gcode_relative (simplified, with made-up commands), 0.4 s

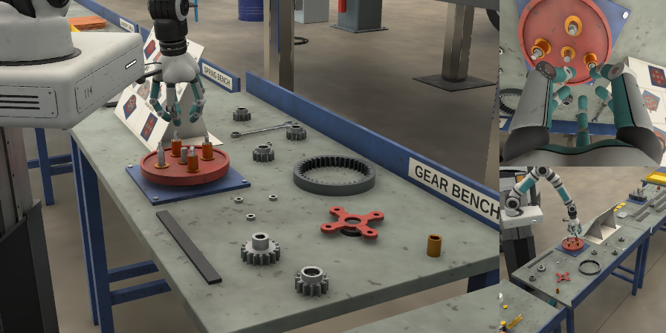R 144 498 147, 2 12 -99, 5 99 12, 46, tips 0 -31 147, 29 -9 146, 18 25 146, -18 25 147, -29 -9 147. Base. Camera 544 -899 584, -16 92 -37, 99 16 -2

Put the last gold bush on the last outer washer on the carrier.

G91 G1 X76.3 Y-45.6 Z-7.6 A-1.3 B0.1 C0.1 S45.6
